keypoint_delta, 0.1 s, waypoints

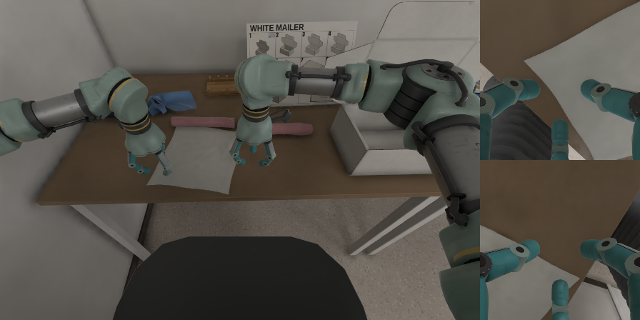R 36 450 385, 0 100 0, -11 0 -99, 45, tips 0 -31 147, 26 15 147, -27 16 146. L -234 474 370, 0 100 0, 11 0 99, 46, tips 0 31 147, 27 -15 147, -27 -15 146. Base. Head 0 50. Camera 538, 0 77 64, 100 0 0

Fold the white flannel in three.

R413539468502499505499499496t500500500i500500500m500500500 L494518502502501503498501495t500500500i500500500m500499500 B500500500 E501500
